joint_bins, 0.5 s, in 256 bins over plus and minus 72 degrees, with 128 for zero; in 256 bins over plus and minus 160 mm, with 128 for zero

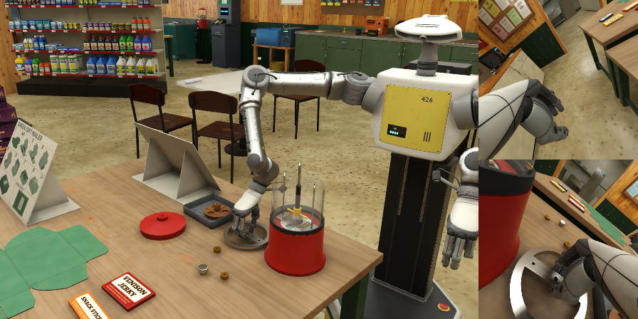R joints 81 68 -115 102 -146 38 -81, 595 -361 21, 0 0 -100, 99 -14 0, 22, tips 15 31 134, 25 69 135, 6 69 135, -11 43 68. L joints 82 76 -100 131 39 -64 100, 600 275 204, 0 0 -100, -99 -17 0, 30, tips 15 -27 134, 25 -73 135, 7 -74 135, -11 -44 71. Torso joints 680. Base. Camera 1569 411 794, -72 -59 -37, -64 77 0

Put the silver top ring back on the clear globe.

151 140 120 138 151 128 110 19 128 128 128 128 128 128 128 127 127 128 129 125 128 128 128 128 128 128 128 75 128 128 128 128 128 128 128 128 128 128 128 128 128 128 128 128
